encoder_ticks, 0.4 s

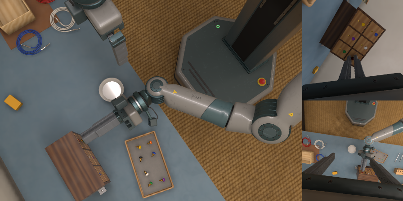R joints 104 23 -91 96 -77 93 -107, 600 -64 1203, 0 0 -100, 0 100 0, 128. L joints 36 14 -68 78 -56 -57 53, 789 53 933, 100 0 0, 0 69 72, 10. Torso joints 828. Camera 672 226 1803, -12 -18 -98, -83 56 0
3227,2308,1015,3138,1169,3108,833,128,2457,2212,1272,2934,1406,1399,2652,10,828

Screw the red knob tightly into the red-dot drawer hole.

3227,2308,1015,3139,1169,3108,833,128,2546,2237,1115,2936,1486,1314,2061,0,828
